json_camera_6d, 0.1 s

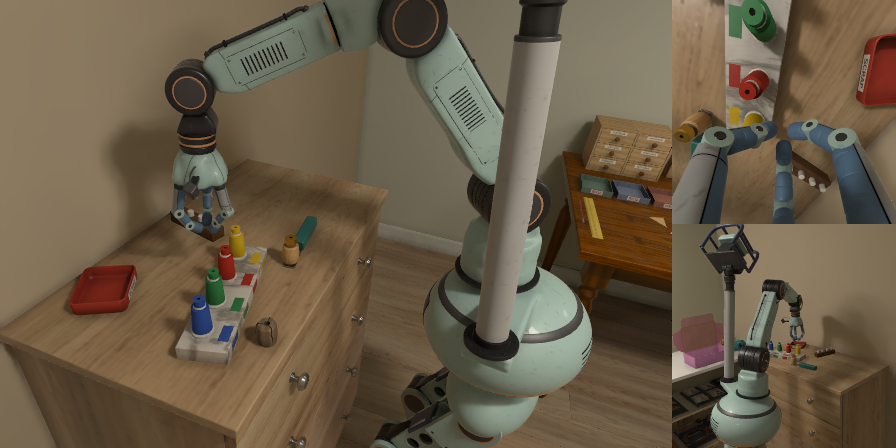R -241 1 824, -7 86 51, -91 -26 32, 13, tips 0 -16 144, 11 6 143, -12 7 143. Base. Camera 563, 6 -85 -52
{"arm": {"position": [-0.241, 0.001, 0.824], "rotation": [-0.407, 0.445, -0.798, -0.911, -0.264, 0.318], "gripper": 0.013, "thumb": [0.000, -0.016, 0.144], "index": [0.011, 0.006, 0.143], "middle": [-0.012, 0.007, 0.143]}, "base": [0.000, 0.000, 0.000]}

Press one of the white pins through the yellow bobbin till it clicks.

{"arm": {"position": [-0.250, -0.016, 0.871], "rotation": [-0.395, 0.458, -0.796, -0.916, -0.261, 0.305], "gripper": 0.024, "thumb": [0.000, -0.020, 0.147], "index": [0.018, 0.010, 0.147], "middle": [-0.018, 0.010, 0.147]}, "base": [0.000, 0.000, 0.000]}
